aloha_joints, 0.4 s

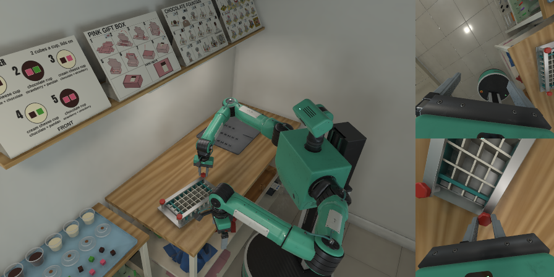R joints 91 65 -100 117 -95 81 165, 501 -328 76, 1 0 -100, 92 -39 0, 30. L joints 117 48 -100 96 -71 98 -132, 587 274 320, 0 0 -100, 0 -100 0, 110. Torso joints 565. Base. Camera 841 994 1329, -21 -78 -59, -97 25 2
[2.043, 0.833, -1.746, 1.674, -1.240, 1.714, -2.304, 1.00, 1.580, 1.137, -1.746, 2.043, -1.650, 1.412, 2.879, 0.27, 0.565, 0.000, 0.000, 0.000]

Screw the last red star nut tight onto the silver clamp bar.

[2.043, 0.833, -1.746, 1.674, -1.240, 1.714, -2.304, 1.00, 1.580, 1.134, -1.746, 2.042, -1.644, 1.419, 2.885, 0.37, 0.565, 0.000, 0.000, 0.000]
